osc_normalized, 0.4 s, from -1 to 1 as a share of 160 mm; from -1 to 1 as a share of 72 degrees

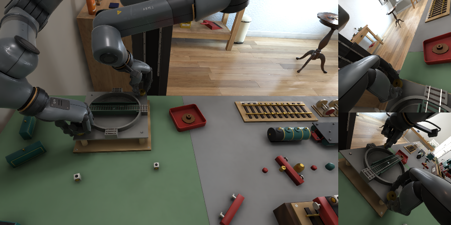R 537 -266 79, 0 0 -100, -18 98 0, 12, tips 17 26 123, 25 65 125, 6 44 75, -13 40 67. L 372 -86 80, -1 -1 -100, 71 -70 0, 9, tips 17 -28 123, 25 -63 125, 6 -45 63, -14 -42 57. Base. Camera 903 -113 510, -68 18 -71, 17 98 9

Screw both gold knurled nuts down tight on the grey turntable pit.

[0.000, -0.006, -0.003, 0.004, 0.005, -0.141, 1.00, 0.006, 0.053, -0.014, -0.005, -0.047, -0.016, 0.000, 0.000, -0.016, 0.001, 0.000, -0.012, 0.001, 0.000, 0.001, -0.001, -0.002, 0.151, 0.73, -0.003, 0.079, 0.017, 0.007, -0.077, 0.017, 0.000, 0.000, 0.000, 0.000, 0.006, 0.000, 0.000, 0.000, 0.000]
